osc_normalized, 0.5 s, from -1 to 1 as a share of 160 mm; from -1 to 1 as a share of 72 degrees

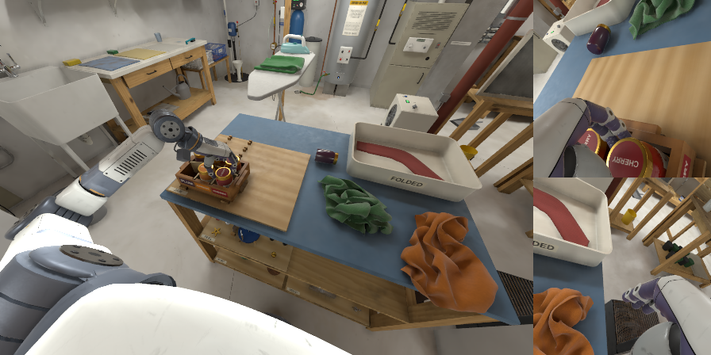R 459 -397 243, 0 0 -100, 88 -48 0, 96, tips 15 -12 123, 21 106 124, 4 106 125, -13 107 122, -28 104 102. L 465 319 108, -1 0 -100, -72 70 1, 45, tips 15 -15 124, 24 -76 126, 6 -75 125, -10 -43 56, -22 -42 51. Camera 124 29 543, 63 24 -74, 36 -93 0

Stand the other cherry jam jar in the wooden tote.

[0.000, 0.000, 0.000, 0.000, 0.000, 0.000, -1.00, 0.000, 0.000, 0.000, 0.000, 0.000, 0.000, 0.000, 0.000, 0.000, 0.000, 0.000, 0.000, 0.000, 0.000, 0.000, 0.000, 0.000, 0.000, 0.000, 0.000, 0.000, -0.36, -0.006, 0.214, 0.031, 0.009, -0.149, 0.014, -0.003, -0.152, 0.021, 0.001, 0.011, 0.026, 0.001, 0.013, 0.013]
